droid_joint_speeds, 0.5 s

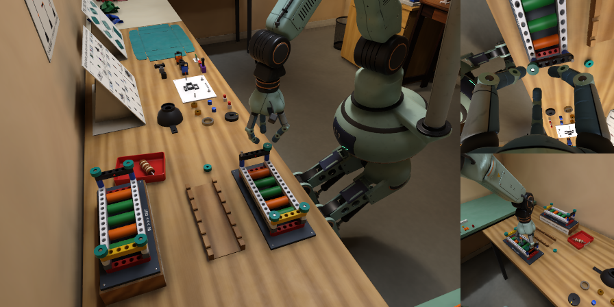R joints -20 11 114 -6 45 63, 382 137 135, 0 0 -100, 77 -64 0, 42, tips 0 -29 146, 25 14 147, -25 15 147. Torso joints 151. Base. Camera 647 838 683, -17 -75 -64, -97 25 -3

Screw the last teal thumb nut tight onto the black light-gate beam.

[0.17, 0.23, -0.36, 0.06, 0.11, -1.74, 0.70, 0.000, 0.000, 0.000, 0.000, 0.000, 0.000, 0.000, 0.000, 0.000, 0.000, 0.000, 0.000, 0.000]
